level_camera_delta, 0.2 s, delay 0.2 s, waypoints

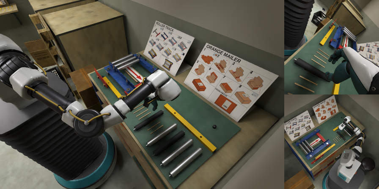R 7 615 495, -1 100 3, -57 -3 82, 34, tips 15 22 124, 24 71 126, 7 72 125, -10 41 66, -22 39 59. Base. Camera 757, -5 73 68, 100 6 0

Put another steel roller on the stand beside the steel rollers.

R518499444497500499500t499499500i500500500m500499500r500500500l501500500 B500500500
